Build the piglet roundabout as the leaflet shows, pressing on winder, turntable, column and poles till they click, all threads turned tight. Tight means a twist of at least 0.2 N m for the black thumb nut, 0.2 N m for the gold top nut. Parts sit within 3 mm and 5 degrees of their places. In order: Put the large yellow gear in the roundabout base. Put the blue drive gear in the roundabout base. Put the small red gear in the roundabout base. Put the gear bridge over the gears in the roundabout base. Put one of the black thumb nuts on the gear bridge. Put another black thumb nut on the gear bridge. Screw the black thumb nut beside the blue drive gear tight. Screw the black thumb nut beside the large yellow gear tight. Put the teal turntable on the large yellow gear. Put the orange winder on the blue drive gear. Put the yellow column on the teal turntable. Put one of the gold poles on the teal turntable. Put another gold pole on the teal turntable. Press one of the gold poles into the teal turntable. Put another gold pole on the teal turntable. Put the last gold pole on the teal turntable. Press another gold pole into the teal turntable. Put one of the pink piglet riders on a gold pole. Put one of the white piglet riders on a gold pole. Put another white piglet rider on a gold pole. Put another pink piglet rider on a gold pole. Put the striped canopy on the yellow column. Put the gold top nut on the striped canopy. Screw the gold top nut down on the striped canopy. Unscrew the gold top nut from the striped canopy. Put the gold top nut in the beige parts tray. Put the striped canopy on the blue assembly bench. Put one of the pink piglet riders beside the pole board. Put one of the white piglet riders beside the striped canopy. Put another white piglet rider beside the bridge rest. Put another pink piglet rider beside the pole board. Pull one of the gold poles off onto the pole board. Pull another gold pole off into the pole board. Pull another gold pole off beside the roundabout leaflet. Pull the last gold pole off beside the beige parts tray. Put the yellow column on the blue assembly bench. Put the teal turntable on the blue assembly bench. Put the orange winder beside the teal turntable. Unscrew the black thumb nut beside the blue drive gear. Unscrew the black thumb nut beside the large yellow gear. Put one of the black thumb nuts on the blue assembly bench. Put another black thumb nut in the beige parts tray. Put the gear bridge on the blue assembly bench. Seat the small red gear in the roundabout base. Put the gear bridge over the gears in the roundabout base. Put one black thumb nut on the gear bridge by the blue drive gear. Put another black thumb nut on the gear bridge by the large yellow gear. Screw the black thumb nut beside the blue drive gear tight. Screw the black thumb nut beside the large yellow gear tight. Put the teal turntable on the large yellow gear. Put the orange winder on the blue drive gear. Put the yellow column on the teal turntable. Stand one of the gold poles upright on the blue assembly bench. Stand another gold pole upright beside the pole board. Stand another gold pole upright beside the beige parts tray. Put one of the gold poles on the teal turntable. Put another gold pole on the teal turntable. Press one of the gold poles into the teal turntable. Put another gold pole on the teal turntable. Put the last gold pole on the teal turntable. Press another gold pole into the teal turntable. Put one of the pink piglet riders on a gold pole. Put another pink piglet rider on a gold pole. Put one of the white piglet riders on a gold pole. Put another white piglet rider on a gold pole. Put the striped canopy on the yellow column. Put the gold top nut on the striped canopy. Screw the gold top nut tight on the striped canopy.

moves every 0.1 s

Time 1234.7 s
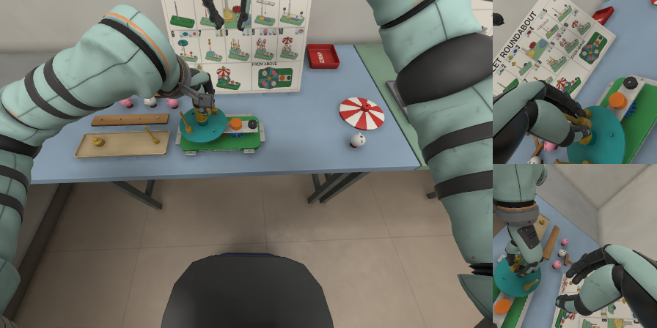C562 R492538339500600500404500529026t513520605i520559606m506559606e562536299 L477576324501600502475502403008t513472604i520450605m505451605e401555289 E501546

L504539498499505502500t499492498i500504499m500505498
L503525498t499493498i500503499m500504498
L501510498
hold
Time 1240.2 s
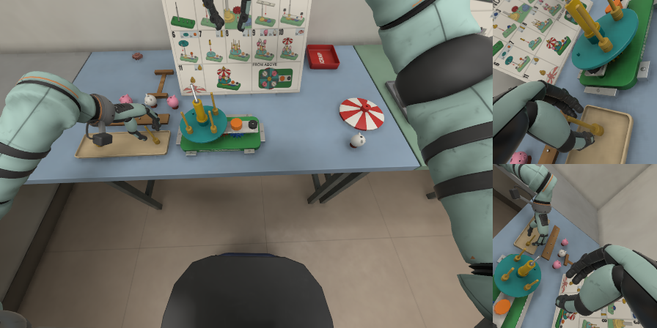C562 R492538340500600500404500529026t513520605i520559606m506559606e563536299 L433598325500600500448500415028t513481605i520440605m505440605e378579251 E501546

L501519499
L501513498
L501505498
hold
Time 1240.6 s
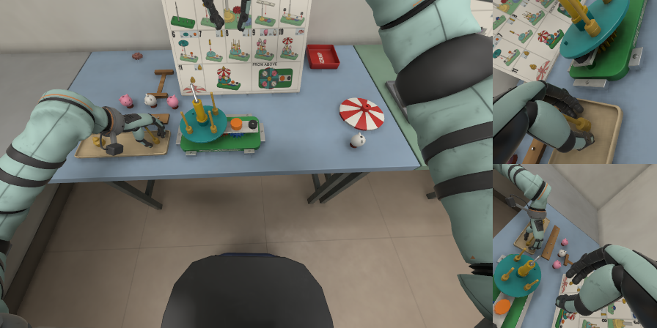C562 R492538340500600500404500529026t513520605i520559606m506559606e563536299 L433604325500600500448500415028t513481605i520440605m505440605e379583249 E501546

hold
Lt500494500i500504500m500505500
hold
Lt500494500i500504500m500506500
Lt500495500i500504500m500506500
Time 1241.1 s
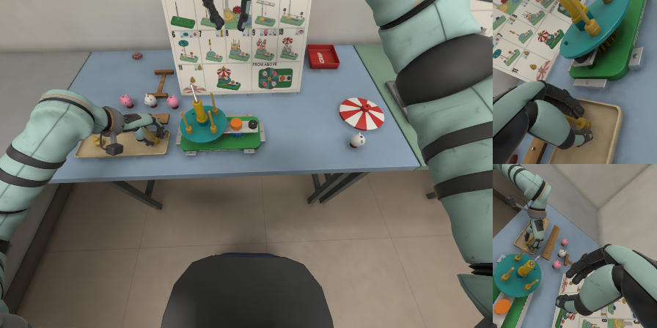C562 R492538340500600500404500529026t513520605i520559606m506559606e563536299 L433604325500600500448500415019t513476605i520444605m505445606e379583249 E501546

Lt500495500i500504500m500506500
Lt500495500i500504501m500506500
Lt500495499i500504500m500506499
Lt500500499i500505500m500501499
